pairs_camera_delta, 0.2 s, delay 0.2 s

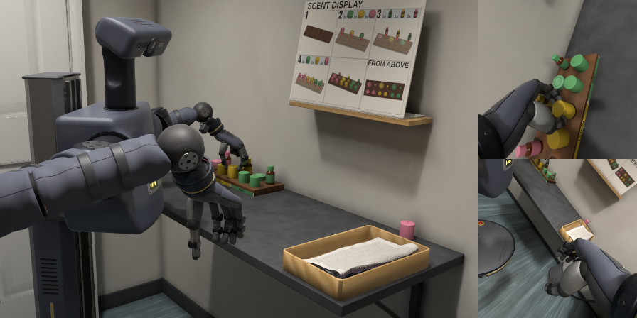R -54 150 938, -2 97 24, 48 -20 85, 62, tips 15 9 125, 21 85 125, 4 85 126, -13 86 122, -27 88 109. L -22 25 1906, 1 92 38, -100 -3 9, 31, tips 15 -26 124, 24 -72 125, 6 -72 125, -10 -43 56, -22 -42 51. Base. Camera 1342, 1 -97 -24

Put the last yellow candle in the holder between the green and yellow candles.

R: position x=+0 y=+0 z=+0 rotation rx=+0.1 ry=-0.1 rz=+0.0 grip=+1 thumb thumb_x=+0 thumb_y=+0 thumb_z=+0 index index_x=+0 index_y=+0 index_z=+0 middle middle_x=+0 middle_y=+0 middle_z=+0 ring ring_x=+0 ring_y=+0 ring_z=+0 little little_x=+0 little_y=+0 little_z=+0 | L: position x=+0 y=+5 z=+1 grip=-15 thumb thumb_x=+1 thumb_y=-13 thumb_z=-3 index index_x=-2 index_y=+6 index_z=-1 middle middle_x=+1 middle_y=+5 middle_z=-2 ring ring_x=+0 ring_y=+0 ring_z=+0 little little_x=+0 little_y=+0 little_z=+0 | base forward=+0 left=+0 turn_left=+0.0
